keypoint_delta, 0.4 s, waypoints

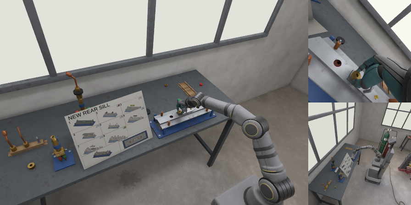R 221 865 874, -3 100 -1, -46 -1 89, 11, tips 10 23 105, 15 55 105, 5 38 57. Base. Camera 960, 4 67 74, 100 -7 0

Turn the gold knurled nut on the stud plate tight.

R500499500503500493497500506t503495500i498505500m500500500 B500500500
